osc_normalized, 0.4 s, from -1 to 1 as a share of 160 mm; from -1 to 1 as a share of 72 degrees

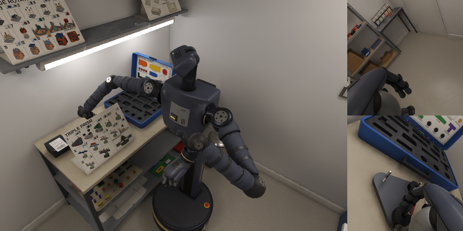R 202 -675 33, 0 0 -100, -98 17 0, 33, tips 14 23 124, 24 71 125, 6 71 125, -10 40 65, -22 39 59. L 437 202 385, 0 0 -100, -94 34 0, 21, tips 15 -29 125, 24 -65 125, 7 -65 125, -10 -41 66, -21 -39 60. Base. Camera 869 522 1192, -62 -46 -64, -61 79 2

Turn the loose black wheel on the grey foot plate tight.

[-0.008, -0.003, -0.003, 0.005, -0.002, -0.602, 0.67, 0.010, 0.043, -0.016, 0.002, -0.028, -0.008, -0.005, -0.032, -0.011, 0.000, 0.000, -0.013, 0.003, 0.006, -0.016, 0.000, 0.000, 0.000, 0.000, 0.000, 0.000, 0.55, 0.000, 0.000, 0.000, 0.000, 0.000, 0.000, 0.000, 0.000, 0.000, 0.000, 0.000, 0.000, 0.000, 0.000, 0.000, 0.000, 0.000, 0.000]
